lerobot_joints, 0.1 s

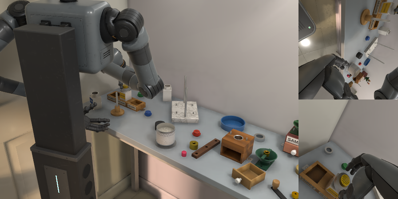R joints 16 16 -57 99 -14 -87 80, 489 -18 118, 0 0 -100, 95 -31 0, 55, tips 16 10 123, 27 82 125, 6 81 125, -13 41 61. L joints -57 30 -41 123 95 -31 42, 100 -67 143, 20 -91 35, -35 27 90, 96, tips 17 13 122, 29 -106 123, 6 -107 125, -18 -107 121. Torso joints 866. Base. Camera -967 -680 818, 84 30 -45, 34 -94 0
{"right_j1.pos": 16.4, "right_j2.pos": 16.1, "right_j3.pos": -57.0, "right_j4.pos": 99.5, "right_j5.pos": -14.0, "right_j6.pos": -87.1, "right_j7.pos": 79.8, "right_grip.pos": 57, "right_thumb_x.pos": 16.5, "right_thumb_y.pos": 10.1, "right_thumb_z.pos": 123.3, "right_index_x.pos": 26.7, "right_index_y.pos": 81.7, "right_index_z.pos": 124.7, "right_middle_x.pos": 5.6, "right_middle_y.pos": 81.2, "right_middle_z.pos": 124.8, "right_ring_x.pos": -13.3, "right_ring_y.pos": 40.8, "right_ring_z.pos": 61.1, "left_j1.pos": -57.4, "left_j2.pos": 29.5, "left_j3.pos": -41.1, "left_j4.pos": 123.4, "left_j5.pos": 95.4, "left_j6.pos": -30.8, "left_j7.pos": 42.1, "left_grip.pos": 100, "left_thumb_x.pos": 16.9, "left_thumb_y.pos": 12.7, "left_thumb_z.pos": 121.9, "left_index_x.pos": 29.1, "left_index_y.pos": -106.0, "left_index_z.pos": 123.5, "left_middle_x.pos": 5.6, "left_middle_y.pos": -106.9, "left_middle_z.pos": 124.6, "left_ring_x.pos": -18.0, "left_ring_y.pos": -107.0, "left_ring_z.pos": 121.0, "t1.pos": 866.3, "forward.pos": 0.0, "left.pos": 0.0, "turn_left.pos": 0.0}

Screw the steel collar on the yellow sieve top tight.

{"right_j1.pos": 17.6, "right_j2.pos": 24.4, "right_j3.pos": -58.1, "right_j4.pos": 105.1, "right_j5.pos": -5.6, "right_j6.pos": -76.1, "right_j7.pos": 66.3, "right_grip.pos": 57, "right_thumb_x.pos": 17.0, "right_thumb_y.pos": 10.4, "right_thumb_z.pos": 123.2, "right_index_x.pos": 27.3, "right_index_y.pos": 82.2, "right_index_z.pos": 124.7, "right_middle_x.pos": 5.6, "right_middle_y.pos": 81.9, "right_middle_z.pos": 124.8, "right_ring_x.pos": -13.3, "right_ring_y.pos": 39.9, "right_ring_z.pos": 66.2, "left_j1.pos": -57.3, "left_j2.pos": 29.5, "left_j3.pos": -40.9, "left_j4.pos": 123.2, "left_j5.pos": 95.7, "left_j6.pos": -31.0, "left_j7.pos": 41.9, "left_grip.pos": 100, "left_thumb_x.pos": 16.9, "left_thumb_y.pos": 12.7, "left_thumb_z.pos": 121.9, "left_index_x.pos": 29.1, "left_index_y.pos": -106.0, "left_index_z.pos": 123.5, "left_middle_x.pos": 5.6, "left_middle_y.pos": -106.9, "left_middle_z.pos": 124.6, "left_ring_x.pos": -18.0, "left_ring_y.pos": -107.0, "left_ring_z.pos": 121.0, "t1.pos": 867.3, "forward.pos": 0.0, "left.pos": 0.0, "turn_left.pos": 0.0}
